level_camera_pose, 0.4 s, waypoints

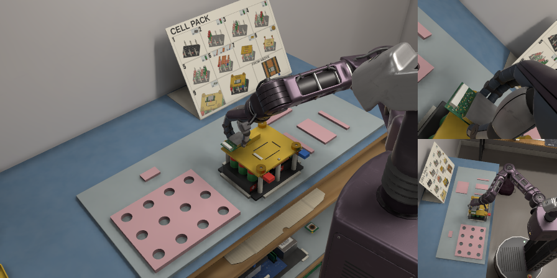R 40 712 841, -3 100 3, -64 -4 77, 35, tips 13 15 104, 20 62 106, 6 62 105, -8 33 51, -18 33 46. Base. Camera 1708, -3 65 76, 100 4 0
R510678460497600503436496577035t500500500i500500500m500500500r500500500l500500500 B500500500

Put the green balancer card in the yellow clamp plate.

R529681460498600502436497577020t501506499i499496500m500497499
